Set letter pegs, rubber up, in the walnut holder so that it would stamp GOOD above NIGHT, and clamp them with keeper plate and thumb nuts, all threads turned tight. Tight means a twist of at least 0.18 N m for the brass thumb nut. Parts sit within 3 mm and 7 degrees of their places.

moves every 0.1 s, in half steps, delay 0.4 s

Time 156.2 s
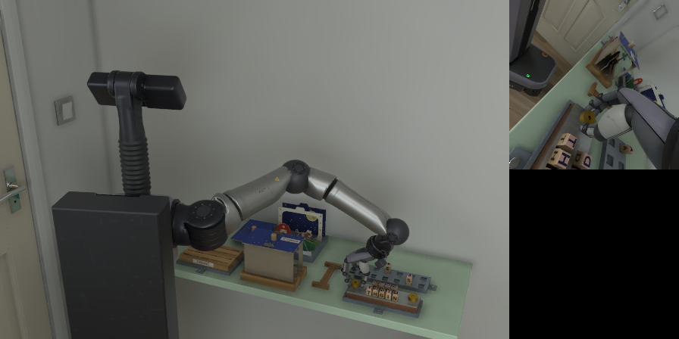C521 R567719594501600500423501563019t512522604i521553606m505554605r491536546e525643606

R502500502500644500500
R502500500500644500500
R500498500500646500500
R500500500500646500500
R500500500500646500500
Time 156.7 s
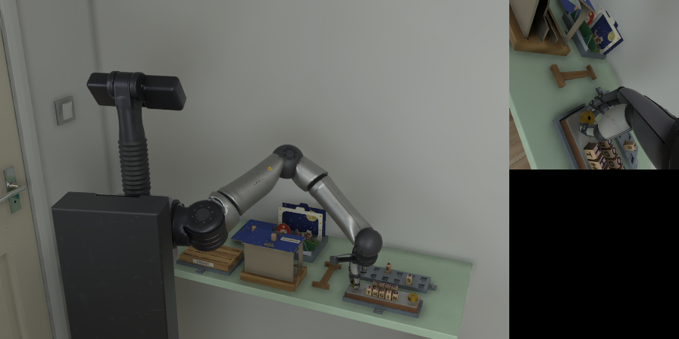C521 R567718595500600500515500599019t513522604i520552606m505554604r491536546e518633609

R500500500500646500500
R500500500500644500500
R500500500498644500500
R500498500498644500500
R498498500498646502500
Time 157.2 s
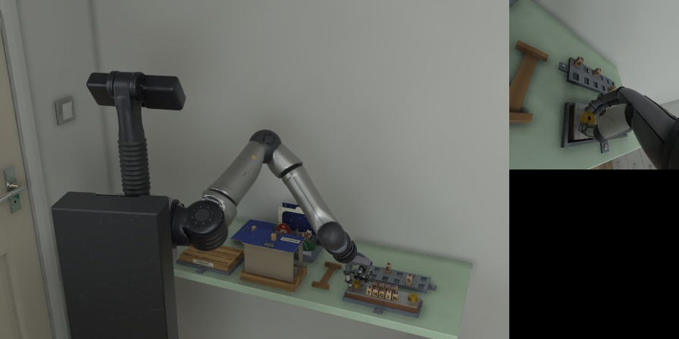C521 R567719595500600501593500538019t513521604i520552606m505553604r491536546e504626618

R498498500500646502500e546504471
R498500500500646502500
R498500502500646502500e563542486
R498500502500620502500
R498498502500576502500
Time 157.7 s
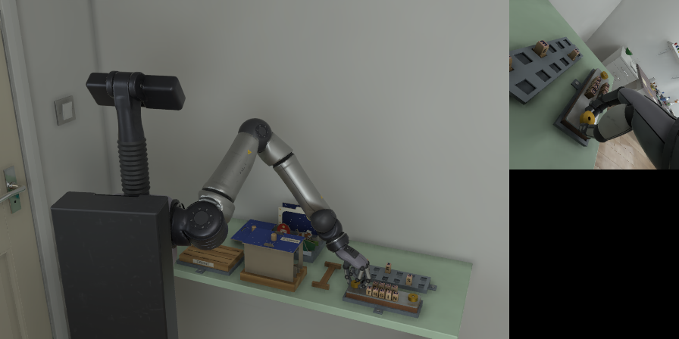C521 R567718594501600501580500440019t512521604i520552606m505553604r491536546e500618614

R498498502
hold
hold
hold
R500500500500498500500t502510498i499494498m500498500
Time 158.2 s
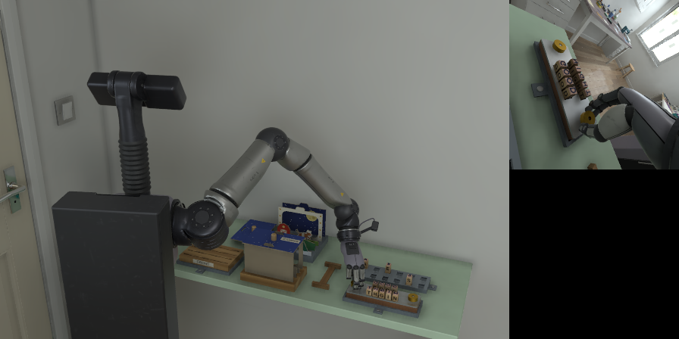C521 R567719594501600501501501400019t512522604i520552606m505554604r491536546e510624611

R500500500500488500500t501503500i500498500m500499500
R500500500500450500500t500499500i500501500m500501500
R500500500500408500500t500498500i500502500m500502500e462466506
R502498500500374498500t500497500i500503500m500503500
R500498502498360500500t500496500i500504500m500504500
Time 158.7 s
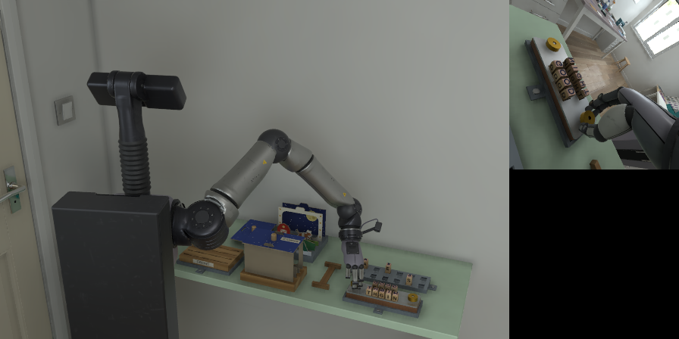C521 R567719594500600500497500400019t512522604i520553606m505554605r491536546e511624611

R498496502498356500500t500493500i499509500m500506500r500499504
R495498503498354500500t500495499i499507499r501497505
R495500503500354500500t500499500m501504500r501498506e469532546
R497500503502354500500m501507501r500499505
R498502502502354502500m501507501r500500504
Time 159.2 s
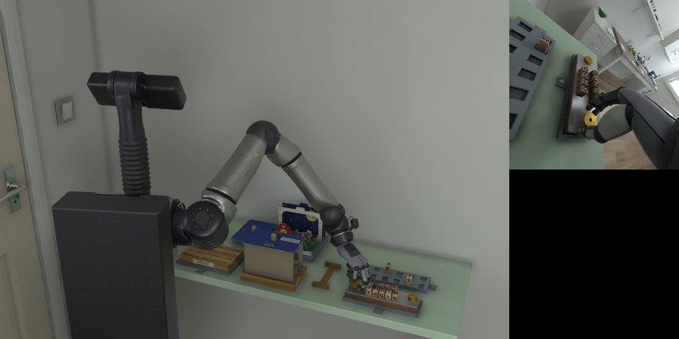C521 R568719594501600500563500422028t512517605i521557606m505558605r491536547e503619612

R496498501500354500500m500502500e553550500
R496496501500354498500
R496496499500356498500m500499500
R498496500502356500500
R498498498502356500500
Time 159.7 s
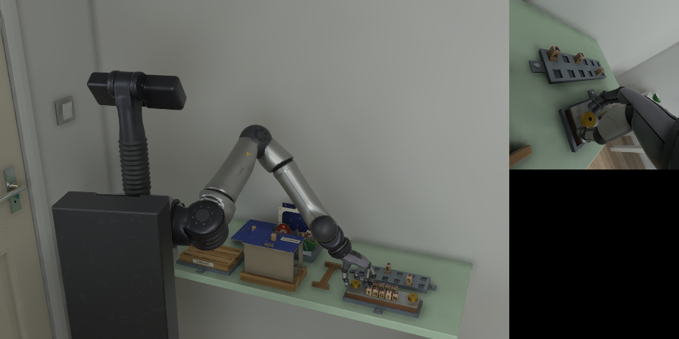C521 R568719595500600500600500503036t513515605i520563605m505564605r491534554e499624619

R498498498502354500500
R497498495500354500500
R497498495500354500500
R497498497500356500500
R498498498500356500500
